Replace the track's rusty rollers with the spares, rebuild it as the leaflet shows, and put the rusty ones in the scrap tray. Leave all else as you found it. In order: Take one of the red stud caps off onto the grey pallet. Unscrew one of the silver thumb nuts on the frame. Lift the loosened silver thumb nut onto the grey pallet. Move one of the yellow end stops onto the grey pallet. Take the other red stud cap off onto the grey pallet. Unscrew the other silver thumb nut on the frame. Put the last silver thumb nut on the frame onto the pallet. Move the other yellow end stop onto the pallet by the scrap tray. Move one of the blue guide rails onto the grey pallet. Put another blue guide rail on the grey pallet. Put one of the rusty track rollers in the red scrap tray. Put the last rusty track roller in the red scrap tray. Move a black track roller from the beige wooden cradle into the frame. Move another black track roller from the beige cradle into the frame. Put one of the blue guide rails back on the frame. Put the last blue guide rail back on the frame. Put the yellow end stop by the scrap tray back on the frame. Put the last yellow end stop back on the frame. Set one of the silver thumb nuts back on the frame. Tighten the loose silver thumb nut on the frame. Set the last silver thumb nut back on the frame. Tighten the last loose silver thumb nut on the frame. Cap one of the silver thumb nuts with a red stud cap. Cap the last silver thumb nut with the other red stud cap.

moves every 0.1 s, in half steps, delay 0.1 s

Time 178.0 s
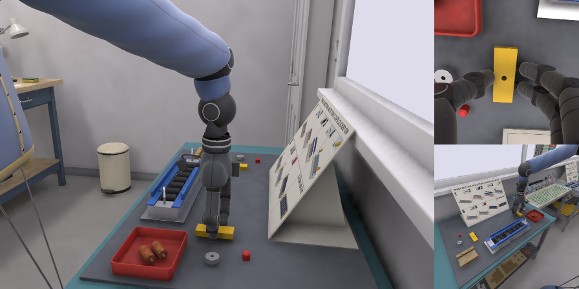C517 R501601420500600499516501599032t500472676i515527678m485527678e447478336

R462416526500500500500e481454499
R444424540
R429442550e490452515
R420462558e494444526
R416474559e498456526
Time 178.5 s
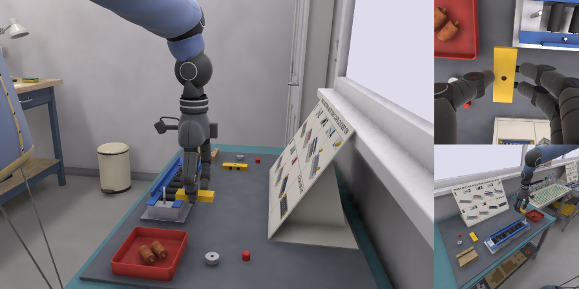C517 R488583429501600500516500599032t500472676i515527678m485526678e442466336

R426486552
R439494542
R455498529
R472498520
R487498509
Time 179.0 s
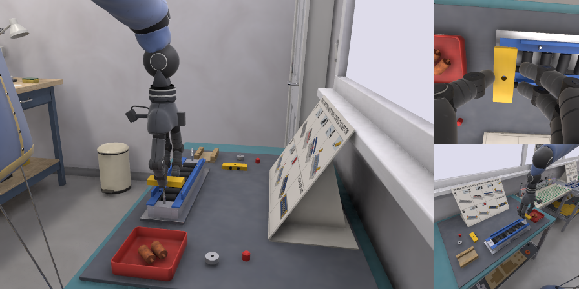C517 R472580440501600499516501599032t500472676i515527678m485526678e443459342

hold
hold
hold
R497502504
R497506504
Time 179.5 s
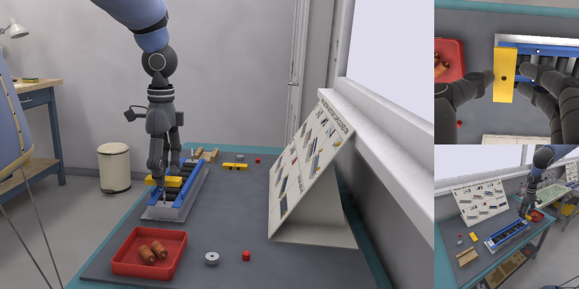C517 R471580441500600500516500599032t500472676i515527678m485526678e444459343

R497506504499500498500
R499506503
R498508501
R496508502
R496504502
